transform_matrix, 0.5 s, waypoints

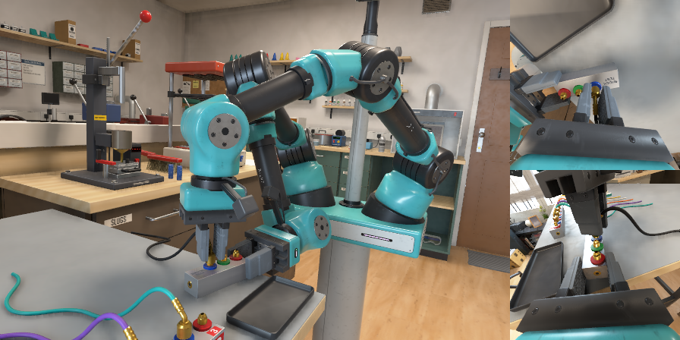R 694 -10 23, 96 -24 -12, -25 -97 0, 35. L 758 -32 60, 0 0 -100, 78 -63 0, 15. Camera 1176 273 268, -86 -48 -15, -50 87 6
right matrix: 0.115 -0.246 0.962 0.694 -0.032 -0.969 -0.244 -0.010 0.993 -0.002 -0.119 0.023; gripper: 0.035
left matrix: 0.631 0.776 0.000 0.758 0.776 -0.631 0.000 -0.032 0.001 0.000 -1.000 0.060; gripper: 0.015

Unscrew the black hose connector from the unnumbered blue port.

right matrix: 0.114 -0.244 0.963 0.694 -0.032 -0.970 -0.242 -0.009 0.993 -0.003 -0.118 0.023; gripper: 0.000
left matrix: -0.367 0.930 0.002 0.758 0.930 0.367 -0.007 -0.032 -0.007 -0.001 -1.000 0.060; gripper: 0.009
